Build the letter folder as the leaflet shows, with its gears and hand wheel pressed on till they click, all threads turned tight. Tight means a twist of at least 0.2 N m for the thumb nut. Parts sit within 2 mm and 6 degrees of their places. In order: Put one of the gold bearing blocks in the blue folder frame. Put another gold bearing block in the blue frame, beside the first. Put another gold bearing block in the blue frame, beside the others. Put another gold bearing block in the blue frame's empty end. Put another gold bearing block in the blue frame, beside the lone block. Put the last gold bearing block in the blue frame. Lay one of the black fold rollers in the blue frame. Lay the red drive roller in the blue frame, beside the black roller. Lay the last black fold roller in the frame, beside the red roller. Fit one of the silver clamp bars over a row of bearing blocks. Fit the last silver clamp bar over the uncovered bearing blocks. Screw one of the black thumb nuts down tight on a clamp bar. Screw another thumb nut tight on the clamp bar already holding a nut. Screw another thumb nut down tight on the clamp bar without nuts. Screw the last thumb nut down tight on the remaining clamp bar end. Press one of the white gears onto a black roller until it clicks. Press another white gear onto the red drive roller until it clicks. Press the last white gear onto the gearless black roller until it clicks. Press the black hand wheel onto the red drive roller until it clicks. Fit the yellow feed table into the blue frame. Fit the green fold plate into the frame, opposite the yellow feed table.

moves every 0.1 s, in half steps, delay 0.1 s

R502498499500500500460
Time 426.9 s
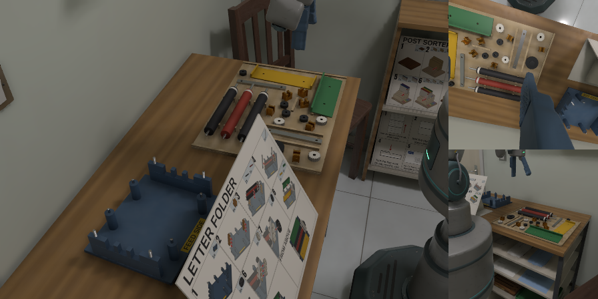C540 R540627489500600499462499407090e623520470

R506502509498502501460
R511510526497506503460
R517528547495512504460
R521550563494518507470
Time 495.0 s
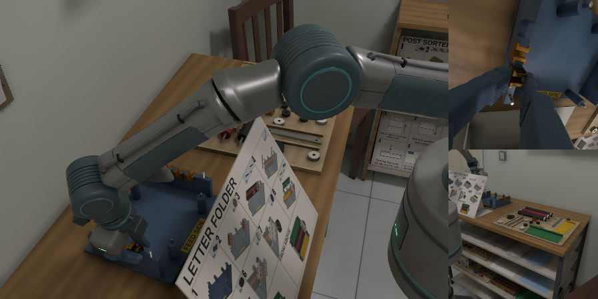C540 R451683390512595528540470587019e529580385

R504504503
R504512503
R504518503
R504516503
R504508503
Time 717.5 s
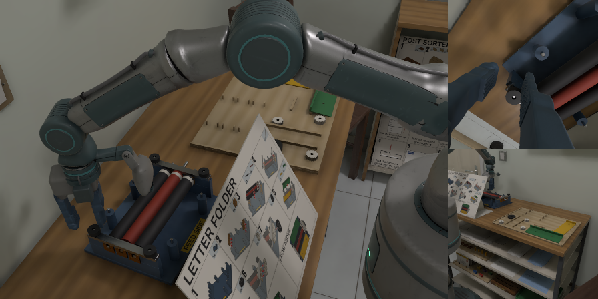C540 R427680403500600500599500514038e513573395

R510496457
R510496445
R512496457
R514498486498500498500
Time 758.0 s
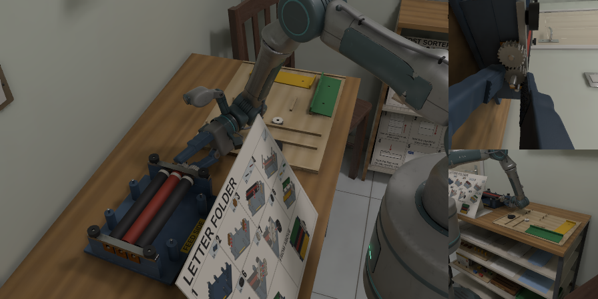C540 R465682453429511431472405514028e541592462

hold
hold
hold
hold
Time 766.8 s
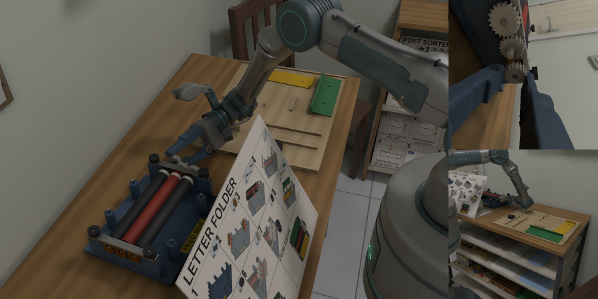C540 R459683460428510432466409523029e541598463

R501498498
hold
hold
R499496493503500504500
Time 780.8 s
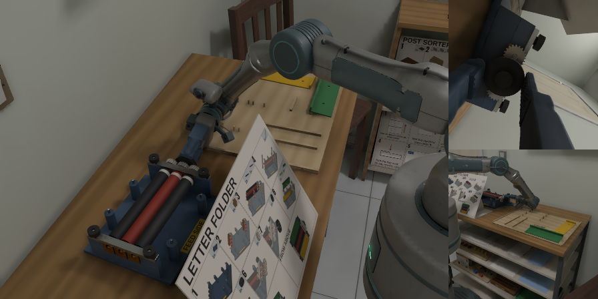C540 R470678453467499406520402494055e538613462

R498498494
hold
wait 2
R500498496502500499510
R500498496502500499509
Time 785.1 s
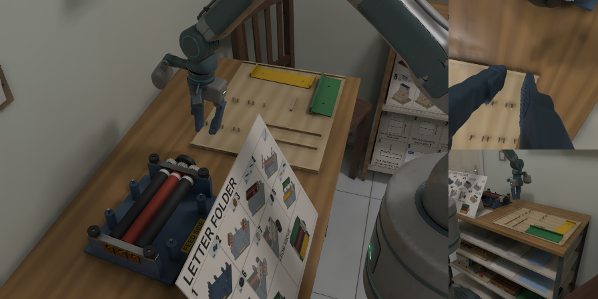C540 R479679481493600503409493542026e541552435

B500481500
B501469500
B501458500
R504498503 B501449500
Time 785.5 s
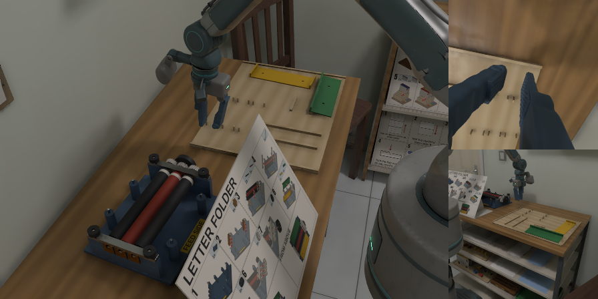C540 R482679489494600503409493542026e543552441

B501441501
B501435501
B501431500
B502428500
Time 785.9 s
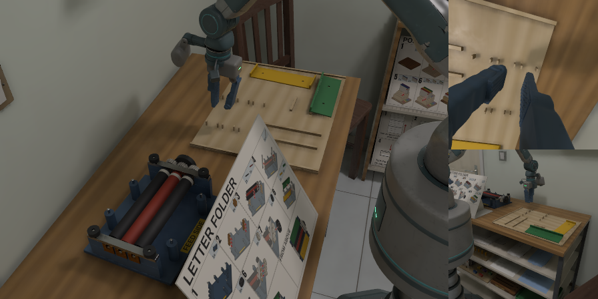C540 R490679511494600503409493542026e551552462

B502427500
B502427500
B501431500
B501436500
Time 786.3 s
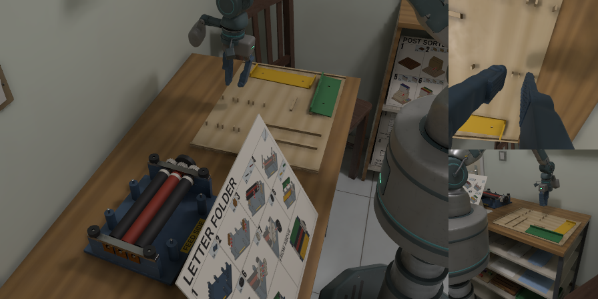C540 R501679539493600503409493542026e561552490

B501443500
B501450500
B501460501
B500471501
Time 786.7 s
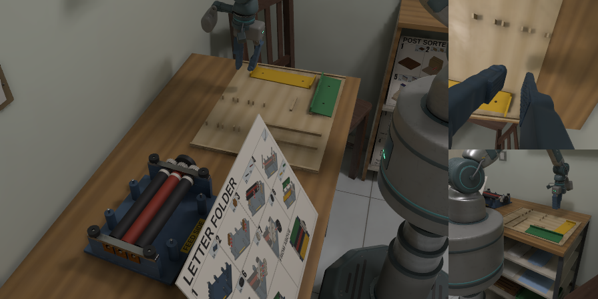C540 R509679561493600503409493542026e571552515

B500482500
hold
hold
hold
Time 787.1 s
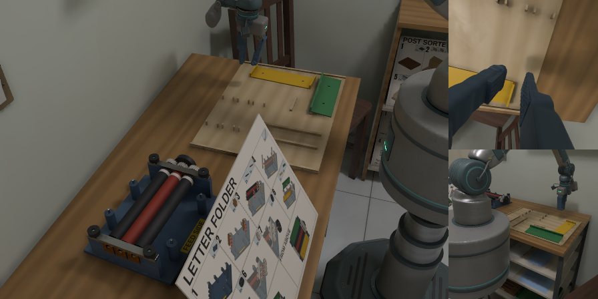C540 R511679565493600503409493542026e573552520

hold
hold
R508494516
R512496534
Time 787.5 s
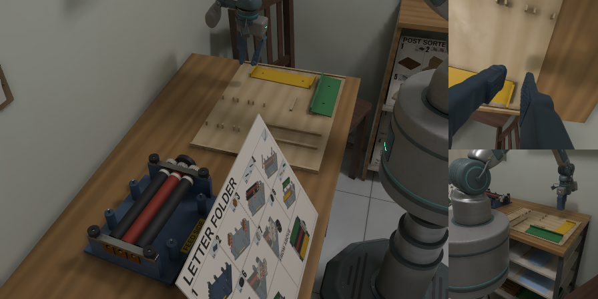C540 R511679565493600503409493542026e573552520

R519508564
R525526581
R527536589
R525538581
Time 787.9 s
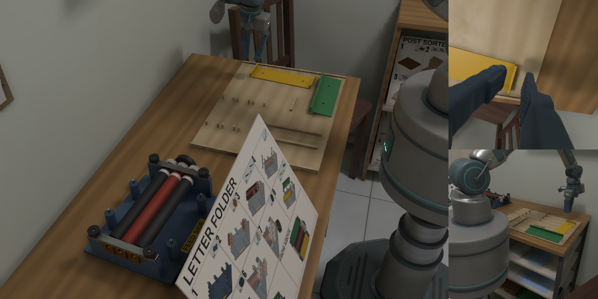C540 R515682579494600503409493541026e574557526

R517534556
R510528531
R505516511
hold
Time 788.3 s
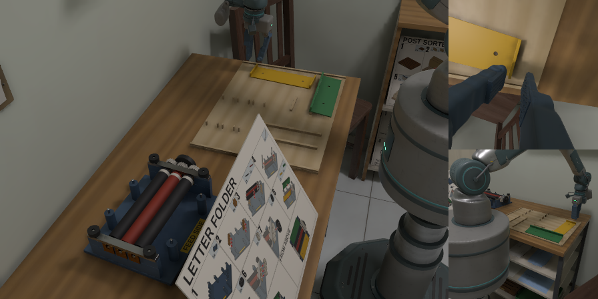C540 R518689590493600502409493541026e575565534

hold
hold
hold
R497502493
R495508489
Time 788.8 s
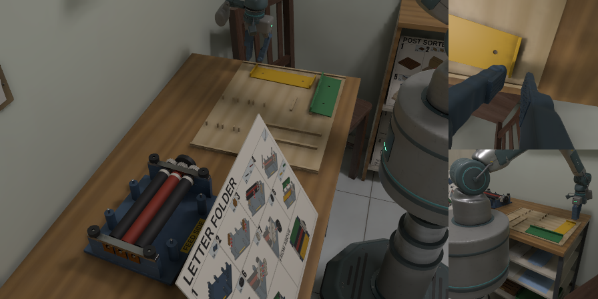C540 R518690590493600503409493542026e574566535

R496520491
R498530496
R496534500
R490530502
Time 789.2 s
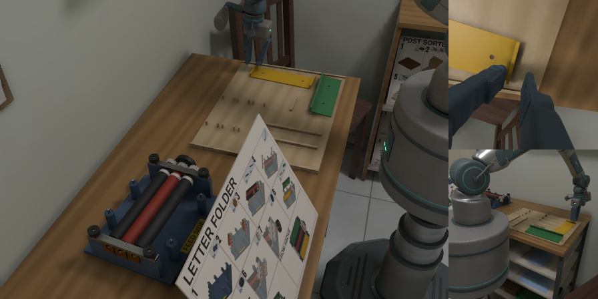C540 R517694589494600503409493541026e573568535

R480516505
R471510509
R466510512500500500500
R466510512
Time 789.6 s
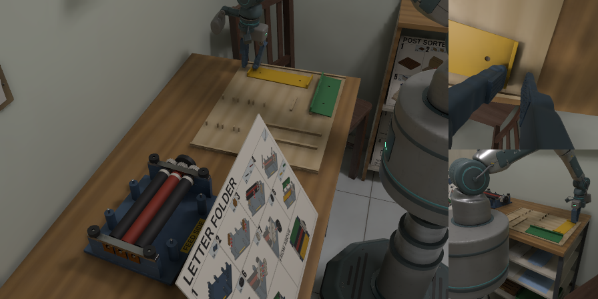C540 R513697590494600503409493542026e571574536

R466508512
R466508512
R468508511
R473508508501500502500
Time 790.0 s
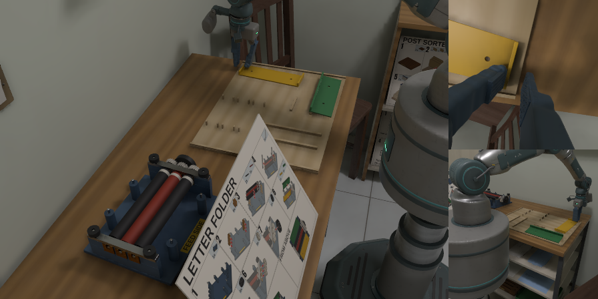C540 R505697594495600502409494542026e567582537

R496506502500500496500
R520504495497500488500
R523502493
R515502495
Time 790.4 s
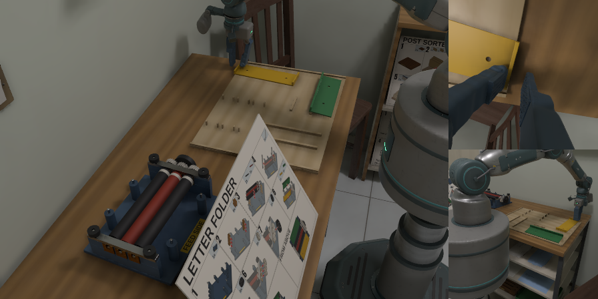C540 R505698594500600500409500542025e566586537

R507500497500500500500
hold
hold
hold
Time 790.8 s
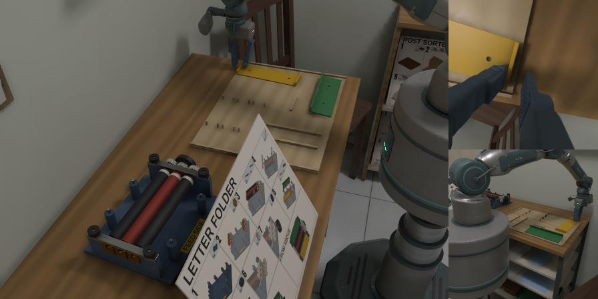C540 R506698594500600500409501542025e566585537

R496500500502500505500
R486500504504500509500
R483502506504500509500
R483502506504500509500
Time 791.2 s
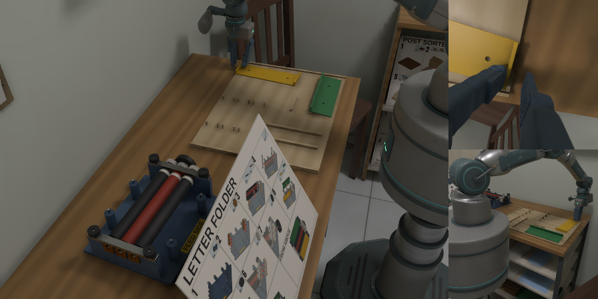C540 R504697595496600501409496542026e566585537

R489504501
hold
hold
R511502495499500498485
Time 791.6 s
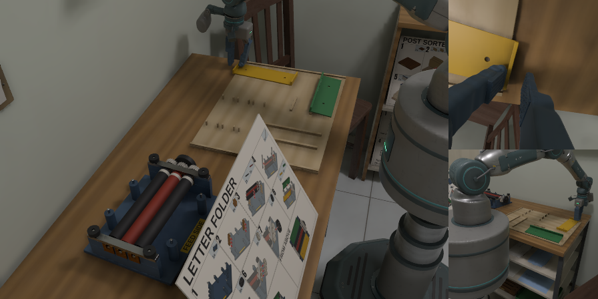C540 R502698595494600502409494542026e566585537

R522496494499500494500
R526494494498502490500
R522496494497502493500
R515502495497500495500
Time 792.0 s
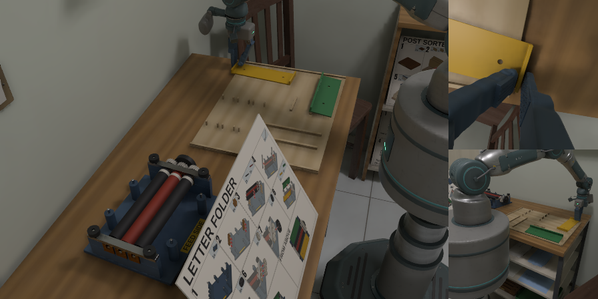C540 R506698595499600501409499542011e566585538

R511506495
R505508496
R503508497
R501506497
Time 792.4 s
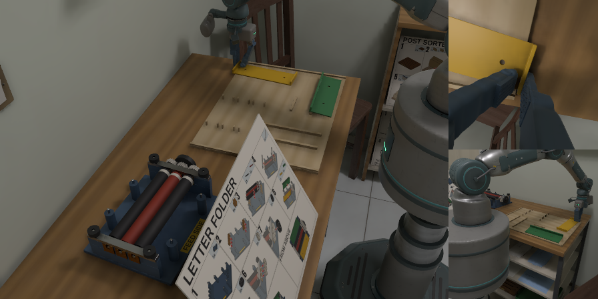C540 R507700594501600500409501542011e566586538

hold
hold
R501506497
R501508497
hold
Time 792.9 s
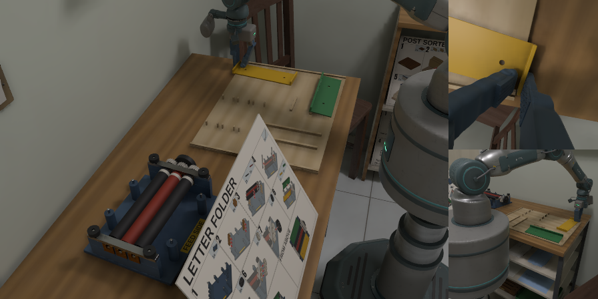C540 R507700594501600500409501542011e566587538

hold
R501506497501500502489
hold
R501504497
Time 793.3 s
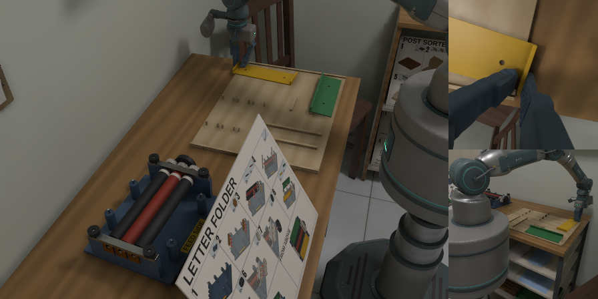C540 R507700594500600500409500542011e566587538

hold
hold
R503504497
hold
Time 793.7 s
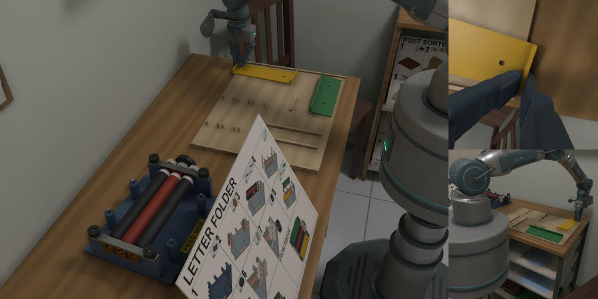C540 R507700595500600500409500542004e566586538

hold
hold
R503486497
R503470497
R501456497
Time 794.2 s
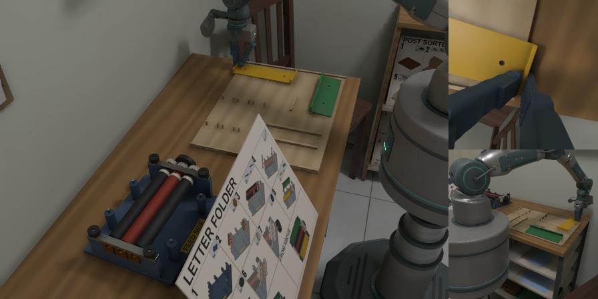C540 R507699594500600500409500542004e567586538

R503458497
R503474497
R501488497499500498500
R501496497
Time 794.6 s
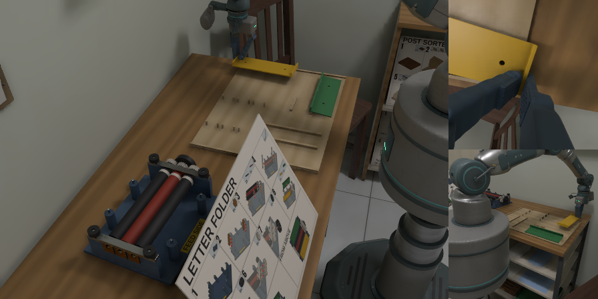C540 R507693594500600500409500542004e568581537

hold
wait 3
R503496497
hold
hold
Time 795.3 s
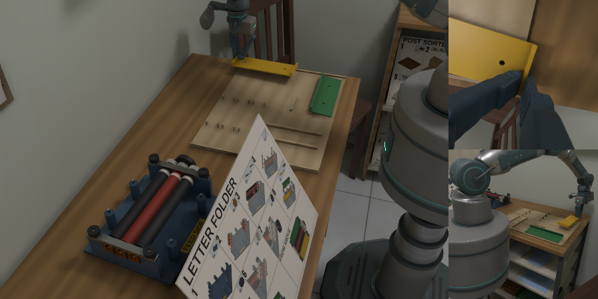C540 R507693594500600500409500542004e568581537

hold
R501474493500496500500
R500452480500486500500
R496436447500466500500
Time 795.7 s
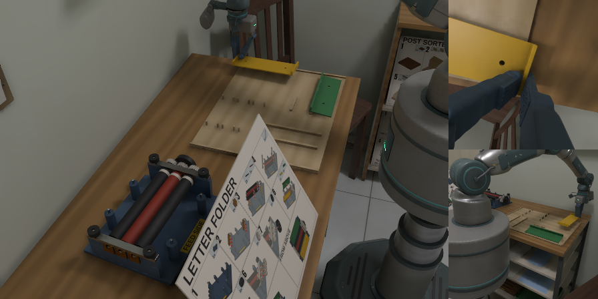C540 R507691594500600500409500540004e568580537

R492444412497446497500
R489458386494430494500
R487474374490418492500
R488484371489410491500
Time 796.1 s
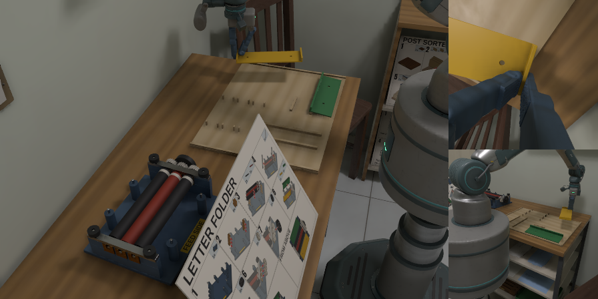C540 R505681576502600499400502501004e568567528

R488486375490406493500
R489486380491406496500
R489486386490406498500
R489486390489406498500
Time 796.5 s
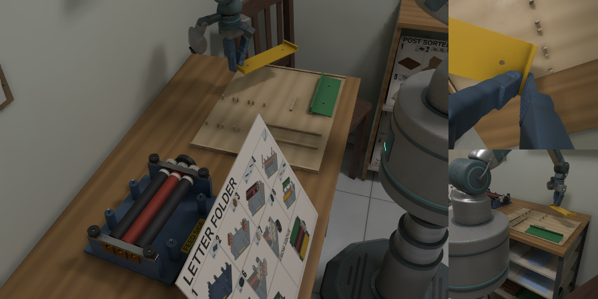C540 R502678549507600497426503433004e564557513

R489488394489406498500
R489486397490406497500
R491488398490406498500
R489486400492408501500
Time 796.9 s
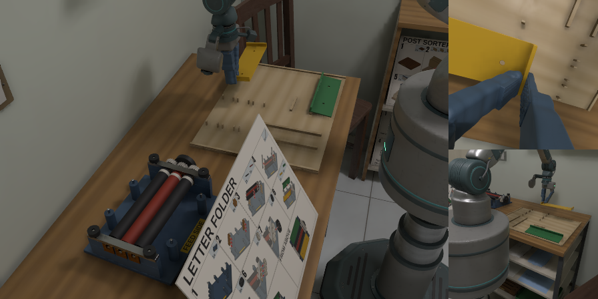C540 R500677531510599497475499403004e563554505

R490488402490408502500
R490488404492406502500
R491488405492406501500
R491488404491406501500
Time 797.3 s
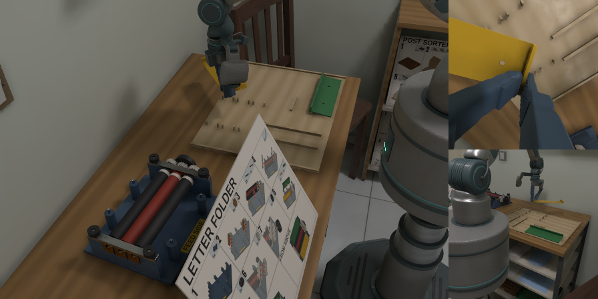C540 R498675508511599498548493413004e561549491

R488486405492406502500
R489488403492406504500
R490488403493406504500
R490488399493408504500
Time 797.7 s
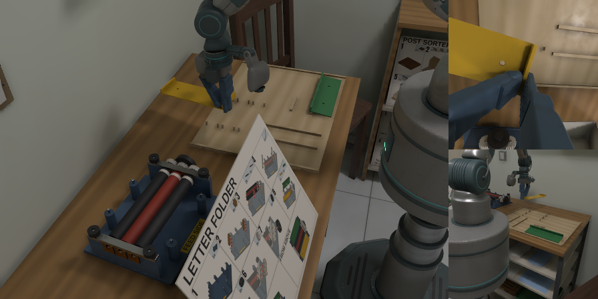C540 R495673491509600499588491454004e561547483

R489486398494408502500
R488486396495406503500
R487486393494406504500
R486486386495406508500
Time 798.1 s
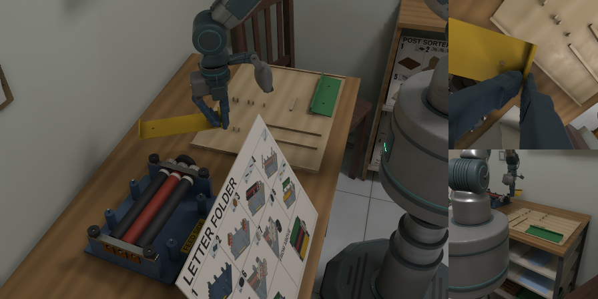C540 R492671467507600501596493527004e562546468

R486486382496408507500
R485488379497412507500
R485494383495420507500
R488510401496436504500
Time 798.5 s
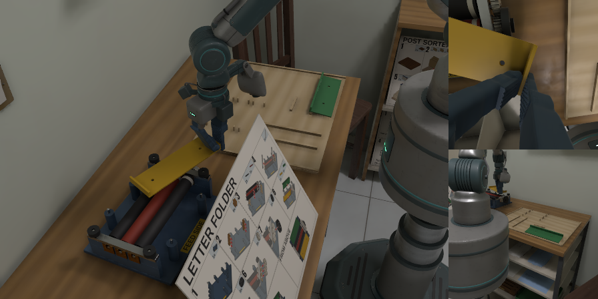C540 R489669443501600502562498578004e563546456

R492526427497454503500
R498538459499474498500
R500538479499488498500
R502524495499496498500
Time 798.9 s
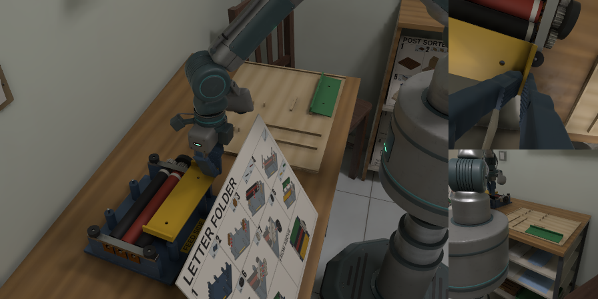C540 R488675432501600502543498590004e560550450

hold
hold
hold
hold
hold
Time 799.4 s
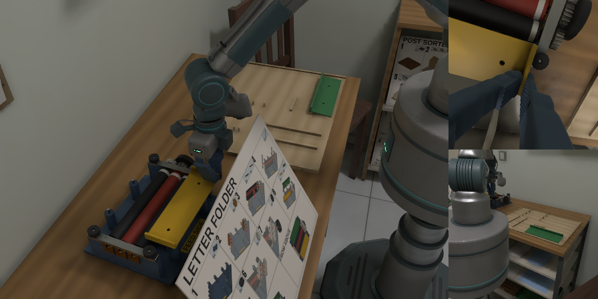C540 R488677432502600502542498591004e559553450

hold
R503498505
hold
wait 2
R506500493498500501500
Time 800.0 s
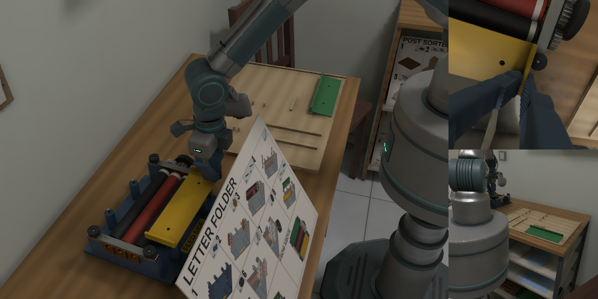C540 R488678432502600502542498591004e558553450

R508504489496498502500
R507512492
R505518497
R503522501
